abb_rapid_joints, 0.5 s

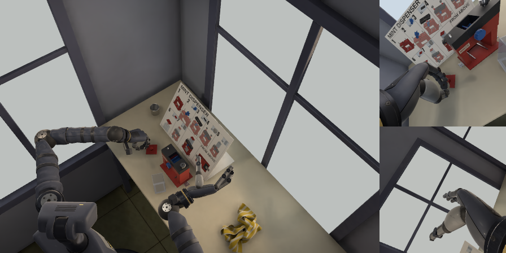R joints 139 51 -105 126 -152 85 6, 544 -203 553, 89 39 23, 40 -92 0, 96, tips 15 -12 123, 21 106 124, 4 106 125, -13 107 122, -28 104 102. L joints 84 63 -83 110 68 -61 35, 559 254 107, 0 0 -100, -96 29 0, 18, tips 15 -30 124, 24 -63 125, 6 -62 125, -10 -41 57, -21 -40 52. Torso joints 664. Base. Camera 68 -523 1686, 40 36 -84, 67 -74 0
T_ROB_R: MoveAbsJ [139.1,51.3,-105.0,126.1,-152.0,85.2,6.5], vmax, fine, tool0;
T_ROB_R: g_MoveTo 96.0;
T_ROB_R: Set_thumb [15.0,-12.0,123.1];
T_ROB_R: Set_index [21.1,105.7,124.2];
T_ROB_R: Set_middle [4.0,106.3,125.3];
T_ROB_R: Set_ring [-12.5,106.7,121.6];
T_ROB_R: Set_little [-28.1,104.4,102.2];
T_ROB_L: MoveAbsJ [84.4,63.1,-83.5,110.1,67.8,-60.8,35.0], vmax, fine, tool0;
T_ROB_L: g_MoveTo 18.0;
T_ROB_L: Set_thumb [14.6,-29.9,124.0];
T_ROB_L: Set_index [24.2,-63.5,125.4];
T_ROB_L: Set_middle [5.9,-62.2,125.3];
T_ROB_L: Set_ring [-9.5,-41.0,57.5];
T_ROB_L: Set_little [-21.1,-39.9,52.1];
Set_torso [664.4];
Set_base [0.0,0.0,0.0];

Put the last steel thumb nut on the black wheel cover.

T_ROB_R: MoveAbsJ [139.1,51.4,-105.1,126.2,-152.0,85.2,6.5], vmax, fine, tool0;
T_ROB_L: MoveAbsJ [90.2,48.8,-82.5,107.1,59.4,-79.8,63.3], vmax, fine, tool0;
T_ROB_L: g_MoveTo 3.0;
T_ROB_L: Set_thumb [15.8,-43.2,120.4];
T_ROB_L: Set_index [22.9,-55.9,123.3];
T_ROB_L: Set_middle [5.8,-56.3,123.2];
T_ROB_L: Set_ring [-10.3,-43.7,55.3];
T_ROB_L: Set_little [-21.3,-41.3,50.9];
